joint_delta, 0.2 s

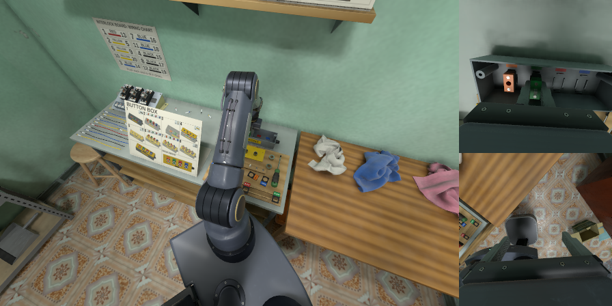R joints 3 2 15 97 -20 86 14, 375 -240 1176, 0 0 -100, 0 -100 0, 110. L joints 38 49 -11 72 -9 46 1, 436 564 818, -1 -1 -100, 64 -77 0, 19. Torso joints 555. Base. Head 60 55. Camera 8 63 1558, 29 49 -82, 86 -50 0

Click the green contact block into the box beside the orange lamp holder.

R500500500500500501500500 L502499501503501494498481 B500500500
